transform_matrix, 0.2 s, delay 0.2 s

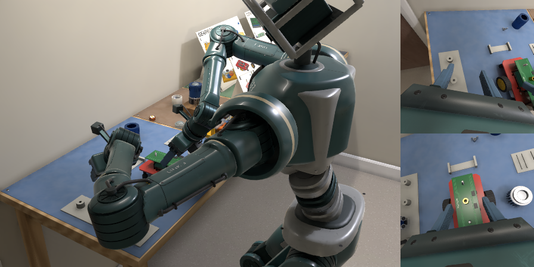R 387 34 96, 60 0 -80, 1 -100 0, 68. L 456 242 129, 62 -26 -74, -40 -92 -1, 61. Base. Camera -257 911 745, 47 -75 -47, -85 -52 0
right matrix: 0.803 0.008 0.596 0.387 0.008 -1.000 0.003 0.034 0.596 0.002 -0.803 0.096; gripper: 0.068
left matrix: 0.680 -0.397 0.617 0.456 -0.300 -0.918 -0.260 0.242 0.669 -0.008 -0.743 0.129; gripper: 0.061
base: 0.000 0.000 0.000

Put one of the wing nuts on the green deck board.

right matrix: 0.780 0.150 0.607 0.396 0.112 -0.989 0.101 -0.048 0.615 -0.011 -0.788 0.131
left matrix: 0.749 -0.248 0.614 0.505 -0.193 -0.969 -0.156 0.159 0.634 -0.001 -0.774 0.113; gripper: 0.048
